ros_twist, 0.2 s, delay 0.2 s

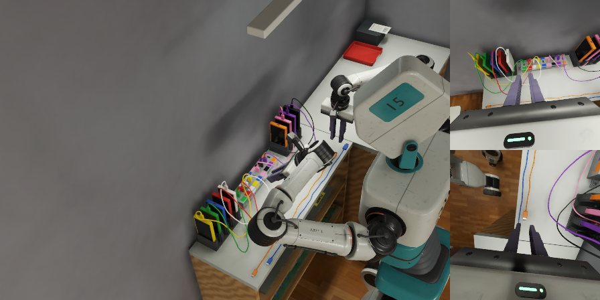R 397 -294 86, 0 2 -100, 100 -1 0, 24. L 446 106 243, 64 0 -76, -1 -100 0, 20. Base. Camera -141 1035 1544, 44 -53 -72, -83 -55 -11

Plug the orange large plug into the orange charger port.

right_twist: {linear: {x: 0.001, y: 0.000, z: -0.015}, angular: {x: 0.00, y: 0.00, z: 0.00}}
right_gripper: {position: 0.024}
left_twist: {linear: {x: -0.002, y: 0.000, z: -0.001}, angular: {x: 0.00, y: 0.00, z: 0.00}}
left_gripper: {position: 0.020}
cmd_vel: {linear: {x: 0.000, y: 0.000}, angular: {z: 0.00}}
